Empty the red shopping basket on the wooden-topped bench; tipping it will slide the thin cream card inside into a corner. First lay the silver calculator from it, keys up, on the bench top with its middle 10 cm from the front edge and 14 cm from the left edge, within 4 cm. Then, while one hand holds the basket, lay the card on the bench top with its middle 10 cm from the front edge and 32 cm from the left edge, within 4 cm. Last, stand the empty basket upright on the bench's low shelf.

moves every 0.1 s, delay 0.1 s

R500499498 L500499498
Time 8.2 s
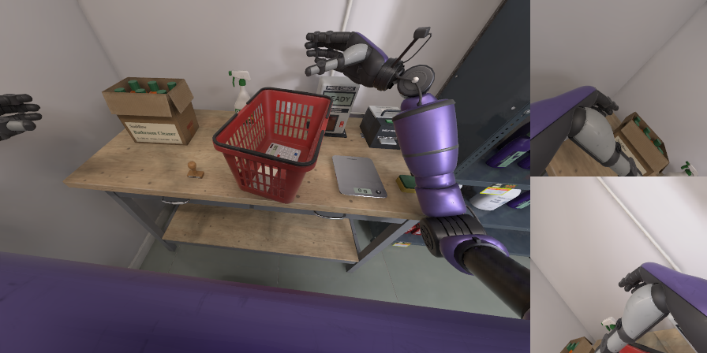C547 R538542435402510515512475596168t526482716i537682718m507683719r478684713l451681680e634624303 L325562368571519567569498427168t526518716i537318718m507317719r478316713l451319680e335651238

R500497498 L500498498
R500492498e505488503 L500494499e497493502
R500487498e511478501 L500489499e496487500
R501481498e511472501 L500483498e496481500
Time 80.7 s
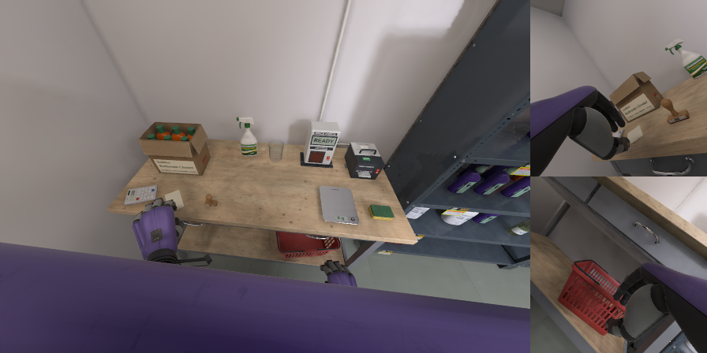C547 R586787318496586551486449585054t526541718i536622719m507622719r478623713l452627691e584663162 L396673351470571564531571436031t526446718i537390720m507389719r479389713l452385691e312627250

hold
hold
hold
hold
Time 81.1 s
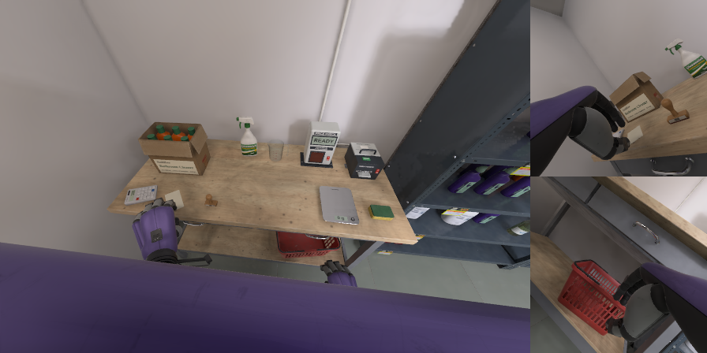C547 R586787318496586551486449585054t526541718i536622719m507622719r478623713l452627691e584663162 L396673351470571564531571436031t526446718i537390720m507389719r479389713l452385691e312627250

hold
hold
hold
hold
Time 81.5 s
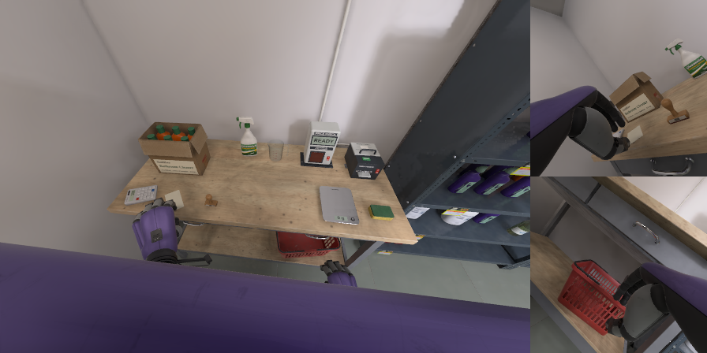C547 R586787318496586551486449585054t526541718i536622719m507622719r478623713l452627691e584663162 L396673351470571564531571436031t526446718i537390720m507389719r479389713l452385691e312627250

done
